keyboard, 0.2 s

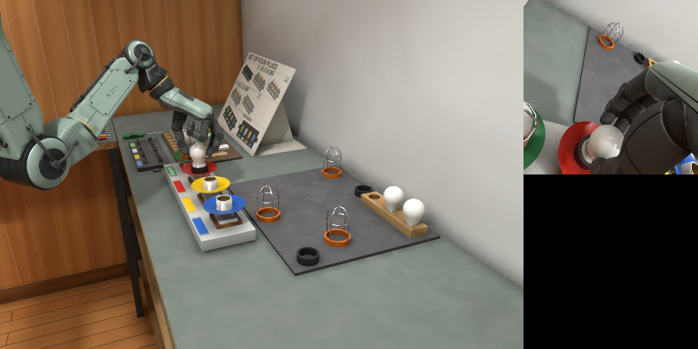R -174 386 1078, 0 100 -1, 100 0 2, 41, tips 18 26 149, 31 85 150, 8 86 150, -13 51 67. Base. Camera 512, -1 39 92, 100 3 0

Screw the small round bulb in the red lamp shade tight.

> q16 z4 thumb 0 -2 0 index 0 3 0 middle 0 3 0
